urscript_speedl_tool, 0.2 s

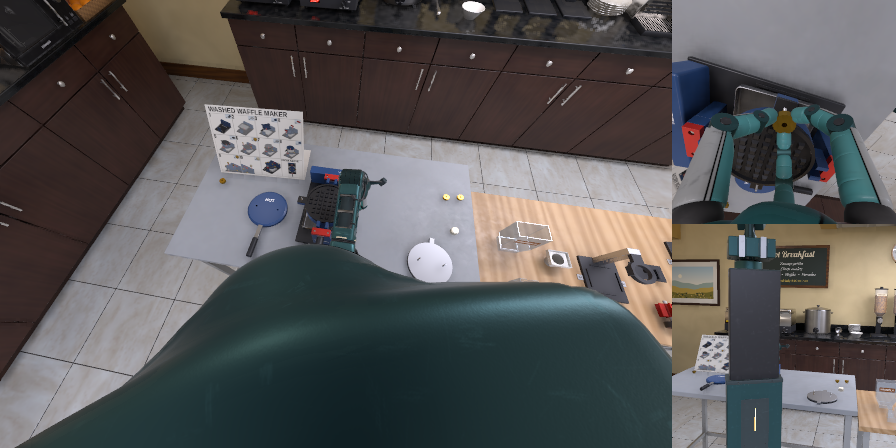R 72 755 451, 0 100 0, -38 0 -93, 20, tips 0 -18 151, 16 9 151, -16 9 151. Base. Camera 902, 0 90 43, 100 0 0

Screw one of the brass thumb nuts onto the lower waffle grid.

speedl(in_tool([-0.002, -0.002, 0.032, 0.00, 0.00, 0.00]), a=5)
rq_move(215)
set_thumb([0.000, 0.000, 0.000])
set_index([0.000, 0.000, 0.000])
set_middle([0.000, 0.000, 0.000])
set_base([0.000, 0.000, 0.00])
